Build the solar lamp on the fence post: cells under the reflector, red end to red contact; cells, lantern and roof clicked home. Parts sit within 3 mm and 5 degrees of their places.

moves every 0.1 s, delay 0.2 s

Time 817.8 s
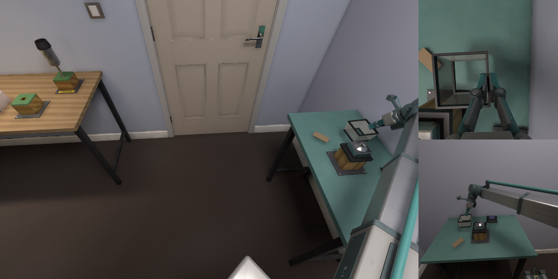C551 R695676409496591542599500511003e681625366

R478443461500501500500
R473455453500502500500
R469469446
R467488444
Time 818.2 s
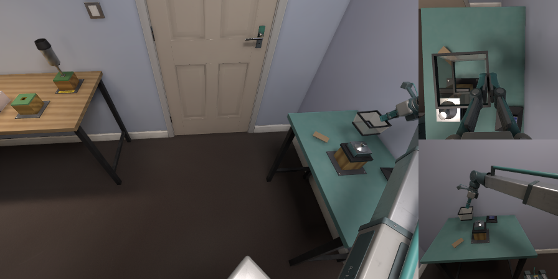C551 R691656400496591542600500510003e676607358

R469510447500501501500
R475524458
R485530474
R493526487
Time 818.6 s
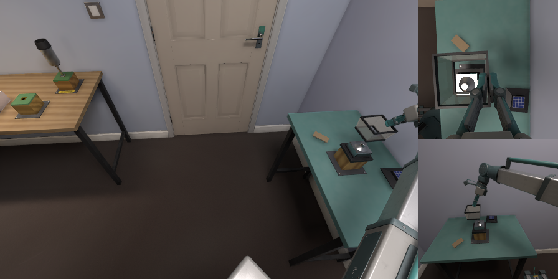C551 R681650384497591542600500508003e665602342

R498517495
hold
hold
hold
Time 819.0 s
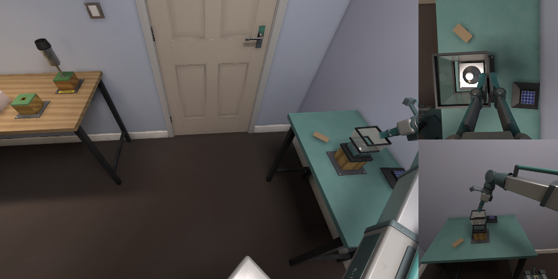C551 R677658377497591542600500507003e661609335

hold
R500509501500501500500
R500517501500502501500
R500524501
R500525500
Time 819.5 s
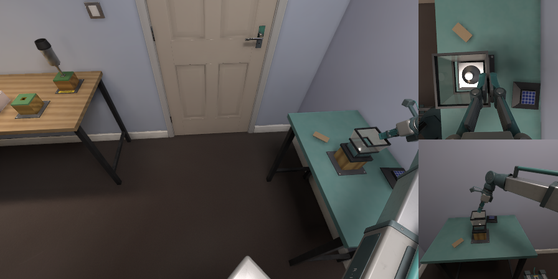C551 R677659377497591542600500507003e661610335

R500522500
R500518500
hold
hold
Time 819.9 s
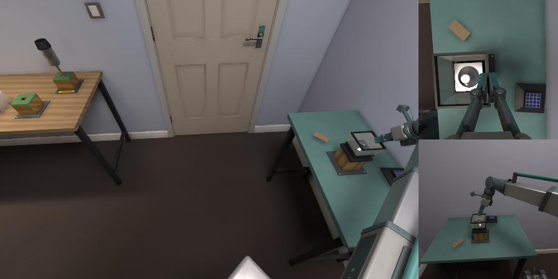C551 R677666377497590542600501506003e661616335

R500501500
R500501500
hold
hold
R500501500499501500510
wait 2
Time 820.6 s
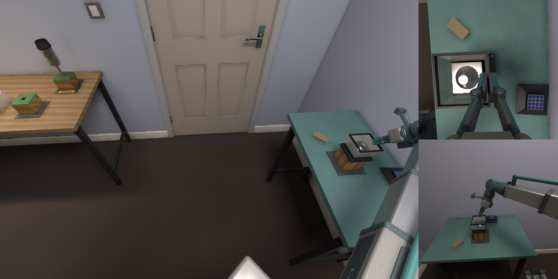C551 R677669377496590542600501506003e662619335

hold
hold
hold
R500495500500499500540
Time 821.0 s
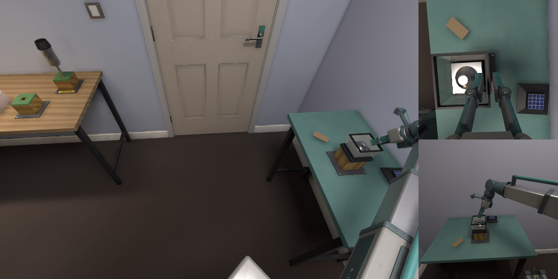C551 R677669377497591542600501505016e661619335

R499486500500499500540
R493481501500499500540
R483483504500500499540
R473491506500500499537
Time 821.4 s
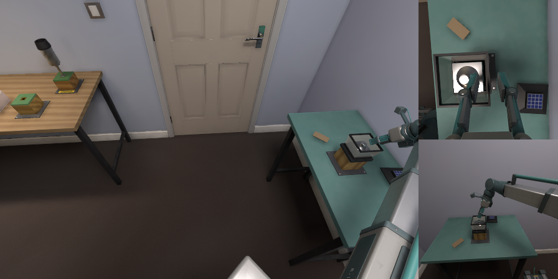C551 R677667377496591542600501505039e661618335

R468500507500499499500
R471507506
R480514504500499499500
R489518503
